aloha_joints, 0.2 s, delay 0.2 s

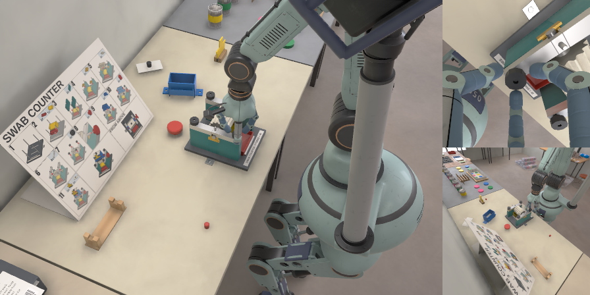R joints -6 -6 142 -2 33 76, 251 26 121, 0 0 -100, 37 -93 0, 37, tips 0 -26 146, 23 13 146, -23 13 146. Torso joints 208. Base. Camera 1 784 1013, 23 -60 -77, -92 -39 2
[-0.100, -0.099, 2.485, -0.034, 0.573, 1.323, 0.26, 0.000, -0.026, 0.146, 0.023, 0.013, 0.146, -0.023, 0.013, 0.146, 0.208, 0.000, 0.000, 0.000]

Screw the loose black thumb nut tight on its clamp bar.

[-0.096, -0.099, 2.485, -0.025, 0.573, 0.344, 0.26, 0.000, -0.027, 0.146, 0.023, 0.013, 0.146, -0.023, 0.013, 0.146, 0.208, 0.000, 0.000, 0.000]
